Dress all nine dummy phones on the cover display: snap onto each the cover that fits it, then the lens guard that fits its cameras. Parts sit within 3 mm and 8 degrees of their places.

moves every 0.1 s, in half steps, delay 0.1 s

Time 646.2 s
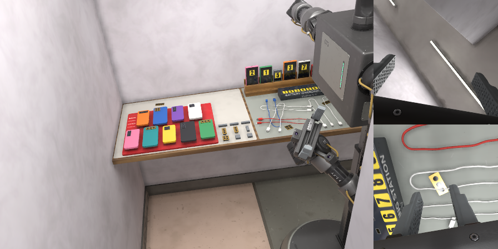C535 R665765670500600500516500401039e622654688 L567647442497417444547450573110e617733446

hold
hold
R492518498500500500497
R486536498
R488550498500500500507
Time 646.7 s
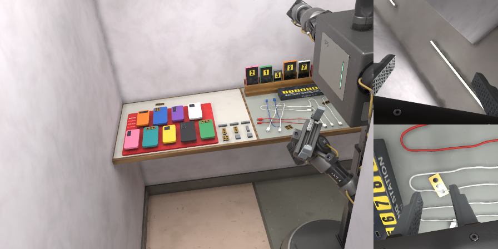C535 R664768670500600499515499401038e623656688 L567647441497417444547450573110e617733446

R492554500e500540492
R494550500e498542490
R496544498e500534492
R500532498
R502522500
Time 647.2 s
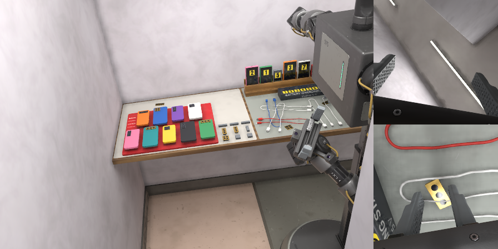C535 R662781670499600499515499401036e623665686 L567647442497417444547450573110e617733446

R502510500
R500502500500498500500
R500500500500486500500
R500500500500472500500
R498500498500466500500
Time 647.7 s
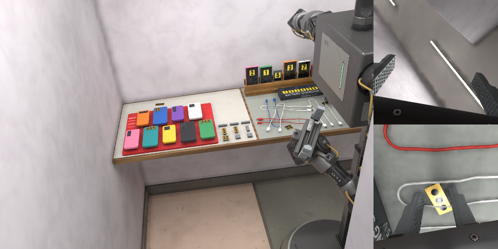C535 R663783670500600499522499403036e624667685 L567647442497417444547450573110e617733446

R498500500500468500500
R500500500500480500500
R500500500500492500500
hold
hold
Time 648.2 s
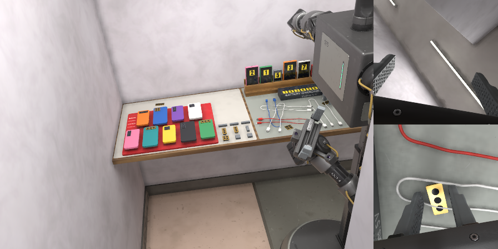C535 R663783670500600499540499409036e623667685 L567647442497417444547450573110e617733446

R500498500502500500464
hold
R500500500500500500500
hold
hold
hold
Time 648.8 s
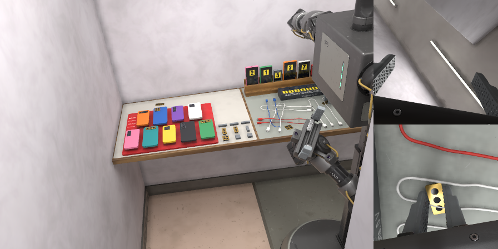C535 R663783670500600500540500409021e623667685 L567647441497417444547450573110e617733446

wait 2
R502496500
R504492500
R510490498
R516492498
R520492500
R518488500
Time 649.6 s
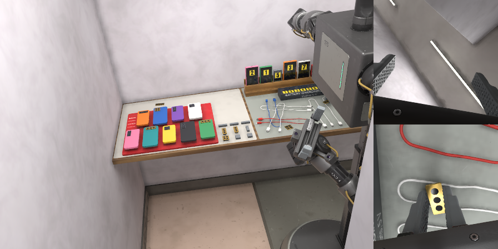C535 R665781670500600500540500409021e624667685 L567647442497417444547450573110e617733446

R512468500
R498446502500498500500
R474424506500482500500
R448414513500464500500
R414436526500454500500
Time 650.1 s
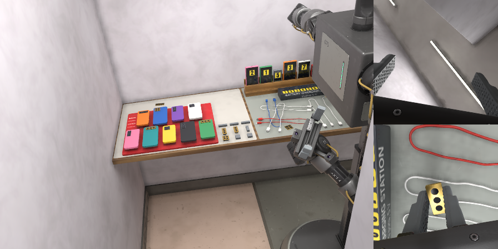C535 R665770670500600500545500411021e623658687 L567647442497417444547450573110e617733446

R389468534498450500500
R377488536498448500500
R373496538498446500500
R373500538500446500500
R373502538500448500500
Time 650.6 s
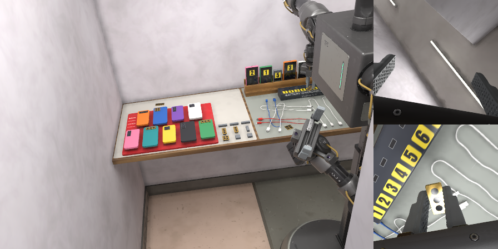C535 R637761678500600499581500441021e615633689 L567647442497417444547450573110e617733446

R373502536500448498500
R377500536500448498500
R383498536502450500500
R395500534502456500500
R420500525500466500500
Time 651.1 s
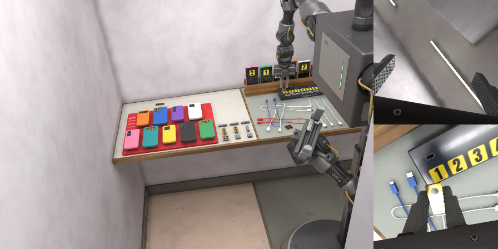C535 R603761688501600500599499486021e613628688 L567647441497417444547450572110e617733446

R446500517500478500500
R472500509500488500500
hold
hold
R502500498
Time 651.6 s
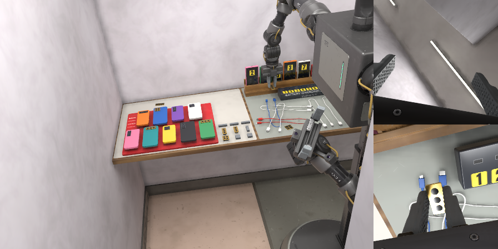C535 R591761692501600500600499504021e612632688 L567647442497417444547450573110e617733446

hold
hold
hold
R502500500
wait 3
B502500500
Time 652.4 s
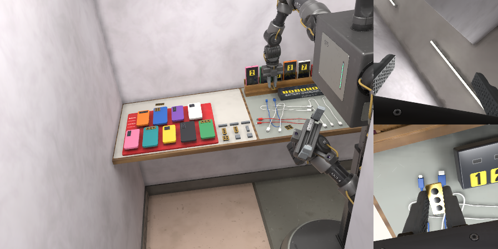C535 R591761692501600500600499504021e612632688 L567647442497417444547450573110e617733446

B507500500
B514500500
B522500500
B530500501
B537500501
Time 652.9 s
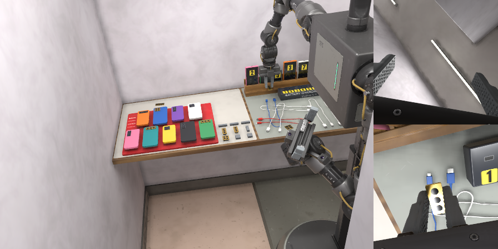C535 R585761692501600500600499504021e606632688 L560647441497417444548450572110e611733446

B544500501
B550500501
B555500500
B560500500
B564500501
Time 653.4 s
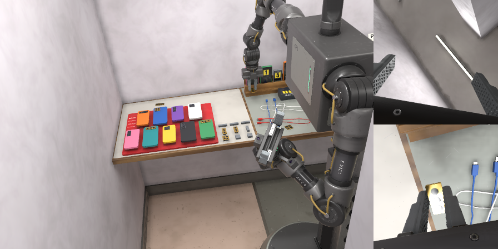C535 R563761690500600500600500504021e582632686 L539646440498417444548450572110e586733444

B567500500
B570500499
R506500500500500502500 B569500499
B573500501
B574500500
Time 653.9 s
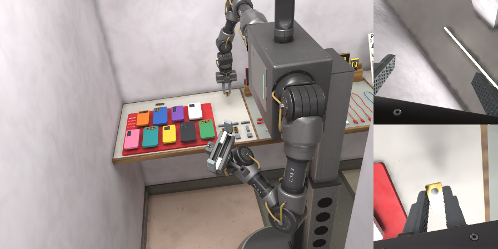C535 R522761688500600500600500504021e546632684 L499647437498417444548450572110e551733442

B571500500
B570500500
B566500500
R506498500 B562500500
B559500500
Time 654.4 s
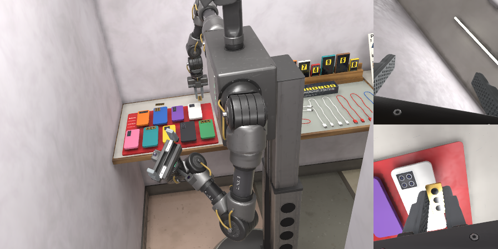C535 R484761685501600500600500504021e507632682 L459647435497417444547450572110e513733439

B555500501
B549500500
B542500499
B536500499
B528500500
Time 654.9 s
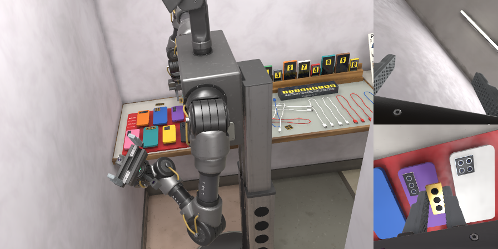C535 R459760683500600500600500504021e479632680 L435646433498417444548450572110e484733438

B521500500
B514500500
B506500499
hold
hold
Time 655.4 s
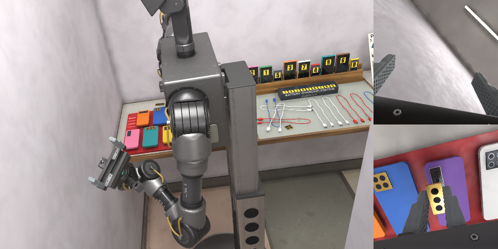C535 R448761683501600500600499504021e469632679 L423647432497417444547450573110e474733437

hold
hold
hold
hold
hold
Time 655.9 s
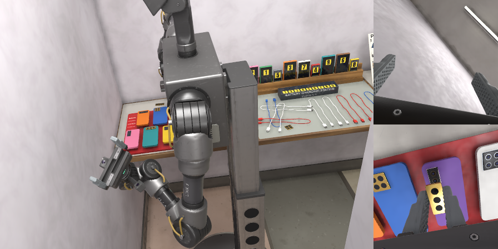C535 R448761683501600500600499504021e470632679 L424647433497417444547450572110e474733437

hold
hold
hold
hold
hold
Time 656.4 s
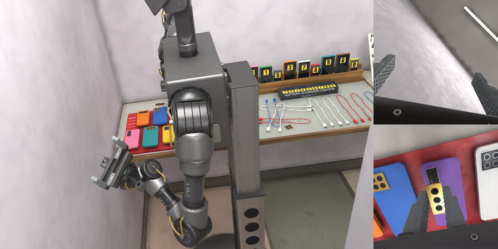C535 R449761683501600500600499504021e470632679 L424647432497417444547450572110e474733437

R500518506
R496538510
R496546510
R496544508
R498534504
